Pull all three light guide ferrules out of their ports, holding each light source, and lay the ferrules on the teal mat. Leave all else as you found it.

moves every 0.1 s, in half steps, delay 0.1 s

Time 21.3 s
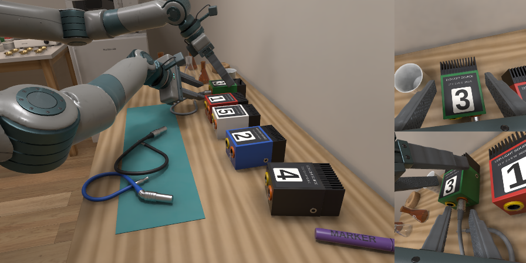C528 R507579466558549565507577436033e443540340 L528575475556583506511500401091e406526484

R522514522 L508538497
R511508513 L504524498
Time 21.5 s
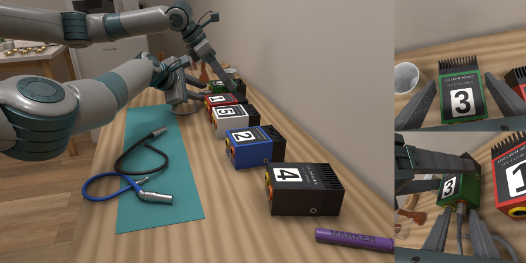C528 R509580468558549565507577436033e441538344 L528578475555583506512500401091e407527483

hold
hold
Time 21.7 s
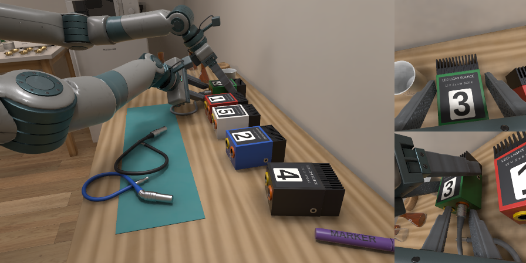C528 R510581469558549565507577436033e440538346 L529579475555583506512500401091e407528482

R498498496500498500467 L498496498500500500460
L498496498500500500460
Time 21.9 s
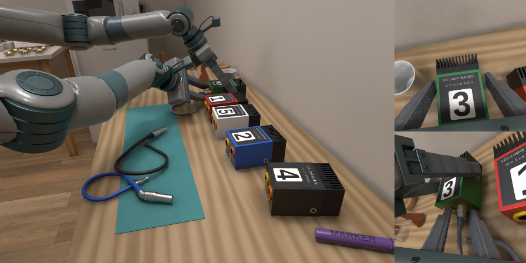C528 R509581469557549566507577436017e440538346 L529579475555583506512500401075e407528482

L498496498500500500460
L500496496500500500490
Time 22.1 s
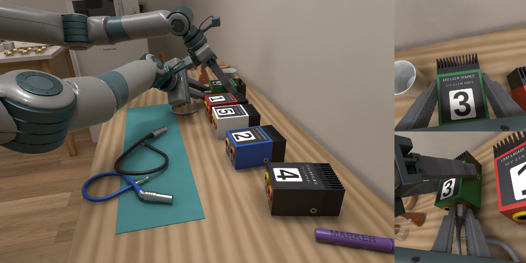C528 R509581469557549566508576436017e440538345 L529579475555583506512499401075e407528482

L500496496502500500490
L498496496502500500490
R498496498
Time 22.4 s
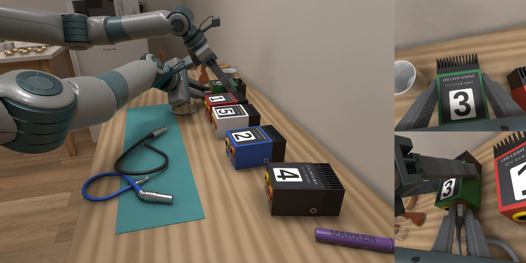C528 R510581469557549566507577436017e440538345 L529579475555583507512500401075e407528482

hold
hold
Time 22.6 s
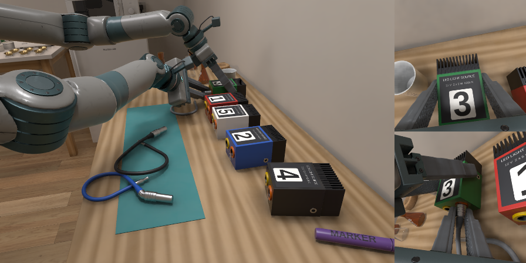C528 R510581469557550566507576436017e440538345 L529579475556583506512500401075e407528482

L498496496500500500500
hold
R498496498
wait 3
R488496497
R476496496
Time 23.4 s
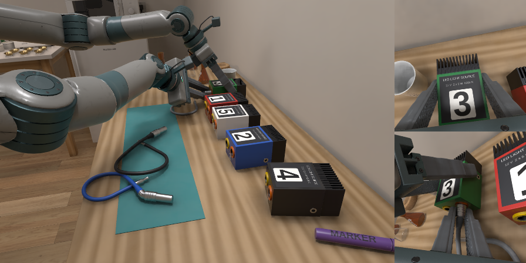C528 R510581469557550565507576436017e440538345 L529579475556583506512500401075e407528482

R459496496502500500500
R445494495e506510481
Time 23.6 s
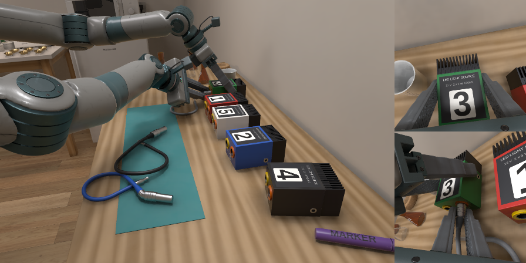C528 R508581469558549565507576436017e440539344 L529579475555583506512500401075e407528483

R439494494e512502479
R439496494e514498480
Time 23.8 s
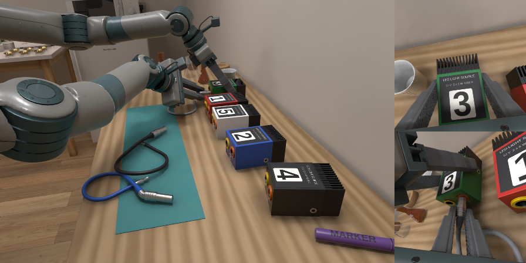C528 R503581468558549565507577436017e441540342 L529579475555583506511500401075e407528482

R457496494
hold
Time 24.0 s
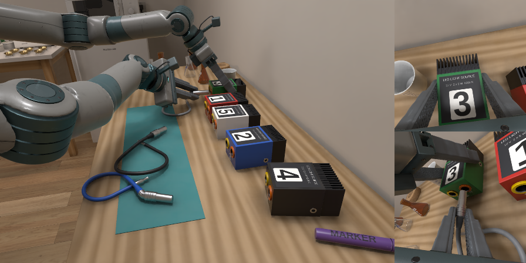C528 R498581468557549566507577436017e443540340 L529579475556583506512500401075e407528482

hold
hold
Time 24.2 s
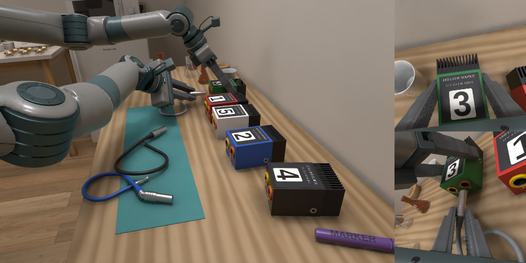C528 R498581468557549566507577436017e443540340 L529579475556583506511500401075e407528482

R485482491492496499500 L500496500500500500517
R472464485484490498500
R455444476474484497500 L498494498
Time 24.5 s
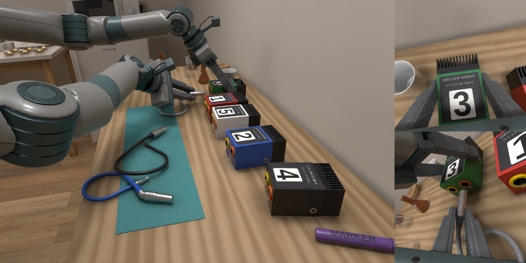C528 R497579467557550565508575435017e444538339 L529579475556583506511499401092e407528482

R447434471465480495500 L498488496
R440430466461478494500 L496470498
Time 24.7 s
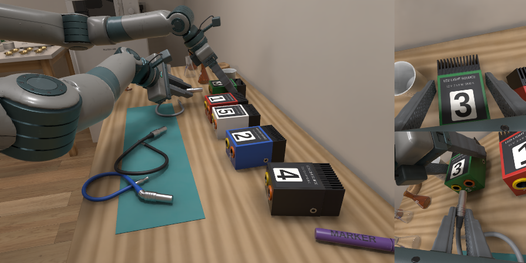C528 R493575465554554564513570430017e448533337 L529579475555583506511499401092e407528482

R436432466459476494500e530404497 L498450500
R436440462459478494500e524408498 L497432506
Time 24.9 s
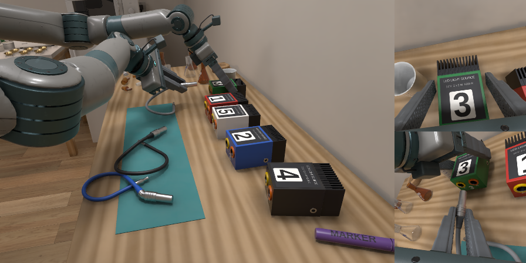C528 R488569463552560561519561423017e451525336 L529577475555583506511500401092e407526483

R434450462459478496500e516414502 L495422511
R431464459461478496500 L494418521
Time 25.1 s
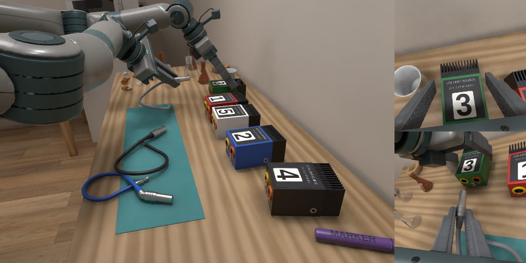C528 R483564460549566557525552418017e453517336 L529571476555583506512500401092e407523484

R430476459461476496500 L495416527
R429486457459476494500 L493424527
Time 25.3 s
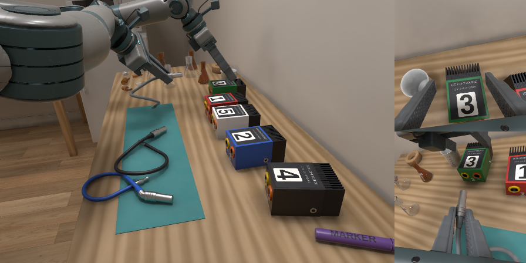C528 R477561456546571552532542415017e453512336 L528564477555583506511500401092e407520485

R431492459459478494500 L492436523
R436506460459478494500 L494452517
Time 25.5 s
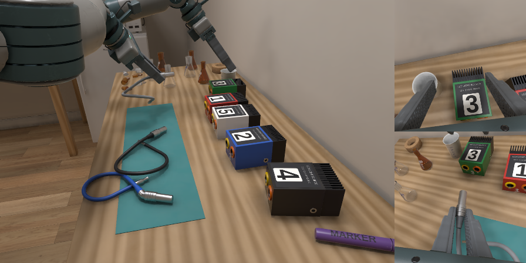C528 R472561453544576547539531413017e453508337 L528558480555583506511500401092e407517485

R444524465461478496500 L495468511
R461556476465480495500 L498482504
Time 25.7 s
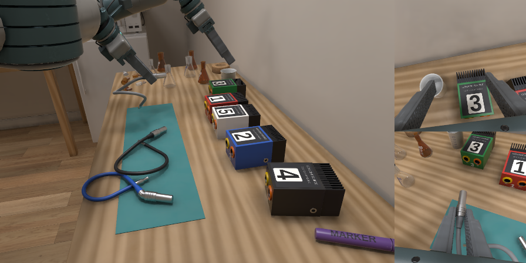C528 R466561450543580541545520413017e453505339 L528554482555583506511499401092e407516486

R480584486470482497500
R495600494476486496500
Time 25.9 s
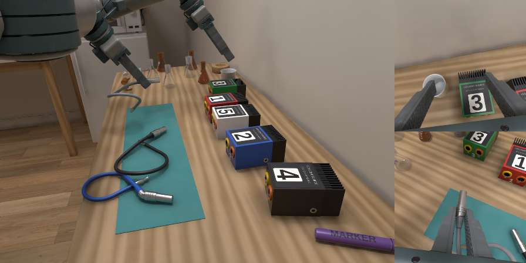C528 R463566448542584535550511414017e451506342 L528553482555583506511499401092e407515486

R504598500480488498500
R506582499
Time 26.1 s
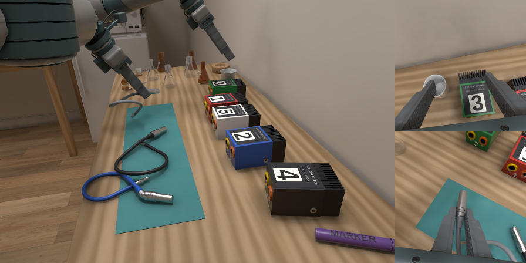C528 R463575448541586530554504416017e449510344 L528553482555583506511499401092e407515486

R504562500494496499516
R502536500
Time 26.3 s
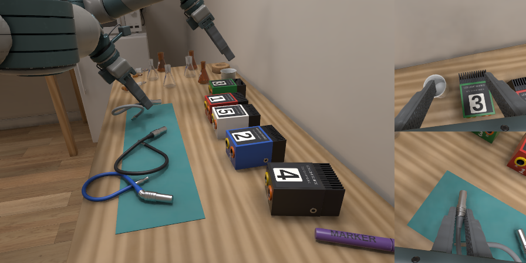C528 R464583448541587528556500417017e448513346 L528553482555583506511499401092e407515486

hold
hold
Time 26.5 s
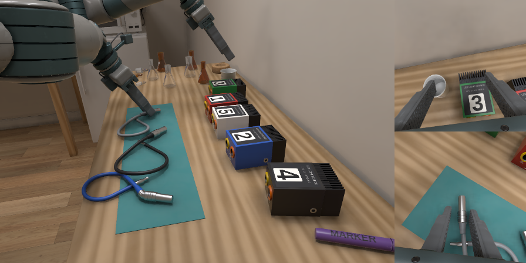C528 R464586448541587528556500417033e447514346 L528553482555583506511500401092e407515486

hold
hold
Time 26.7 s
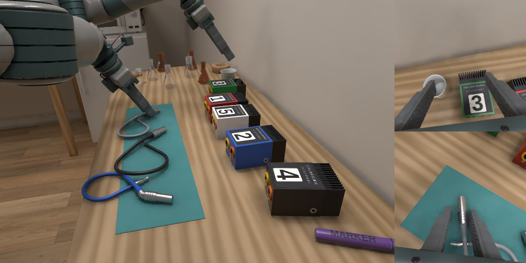C528 R464586448541587528556500417033e447514346 L528553482555583506511500401092e407515486

hold
hold
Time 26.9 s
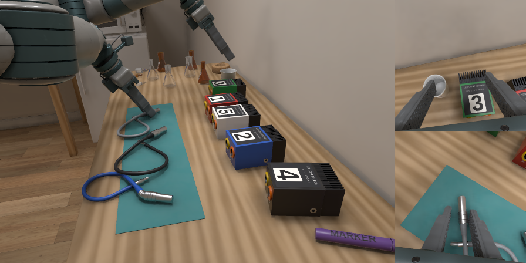C528 R464586448541587528556500417033e447514346 L528553482555583506511500401092e407515486

R495474494
R491446493500500500505
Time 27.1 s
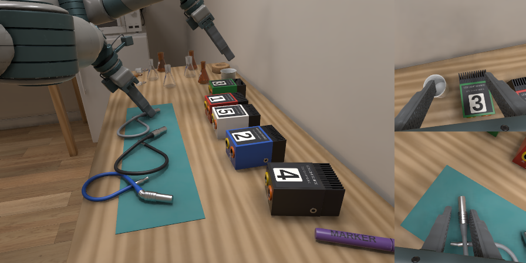C528 R464586448541587528556500417033e447514346 L528553482555583506511500401092e407515486

R485414489
R480398486500500500506e511436493
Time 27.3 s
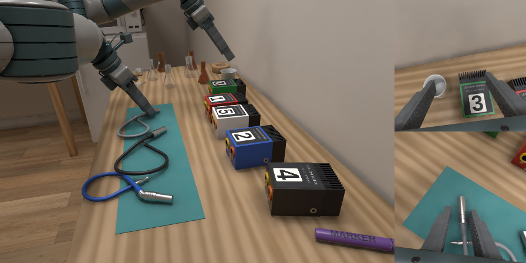C528 R463579448541587528556500417038e448510345 L528553482555583506511499401092e407515486

R476394482
R476400482500500500504
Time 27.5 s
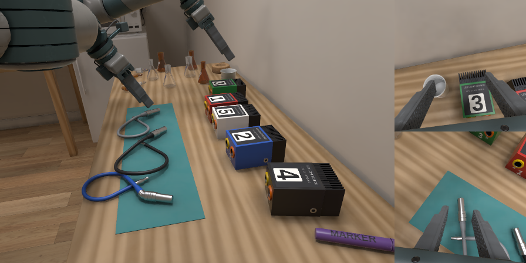C528 R462572447541587528556500417044e450504344 L528553482555583506511499401092e407515486

R478418486
R483438488
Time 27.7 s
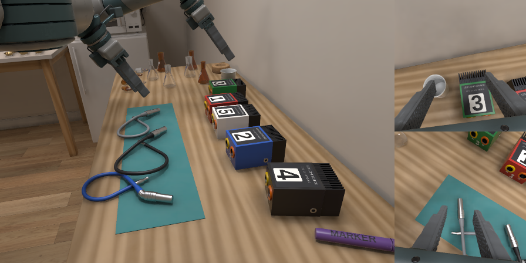C528 R460564445541587528556500417048e451499343 L528553482555583506511500401092e407515486

R491462493
R495482494
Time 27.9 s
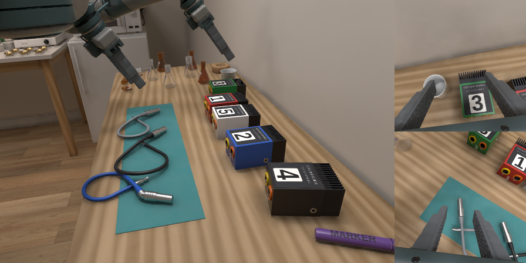C528 R459559444541587528556500417048e451497343 L528553482555583506511500401092e407515486

hold
hold
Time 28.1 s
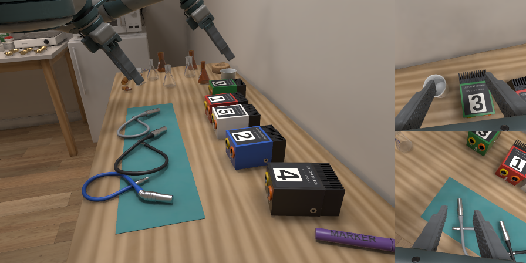C528 R459558444541587528556500417048e451497343 L528553482555583506511500401092e407515486

hold
hold
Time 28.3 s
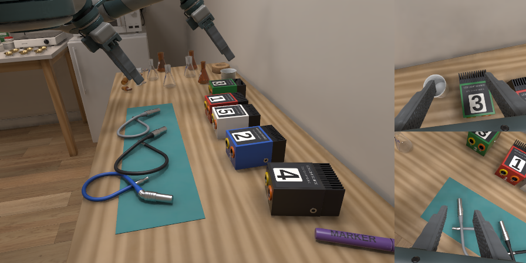C528 R459558444541587528556500417048e451497343 L528553482555583506511500401092e407515486

hold
hold
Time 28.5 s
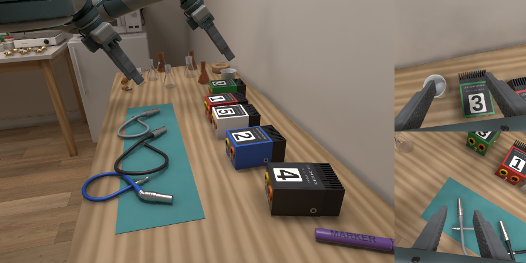C528 R459558444541587528556500417048e451497343 L528553482555583506511500401092e407515486

hold
hold
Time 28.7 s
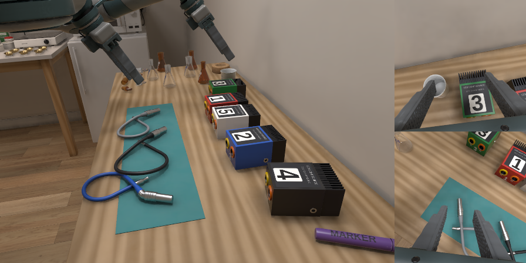C528 R459558444541587528556500417048e451497343 L528553482555583506511500401092e407515486

hold
hold
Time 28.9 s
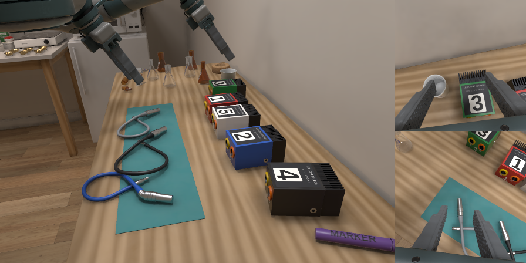C528 R459558444541587528556500417048e451497343 L528553482555583506511500401092e407515486

done
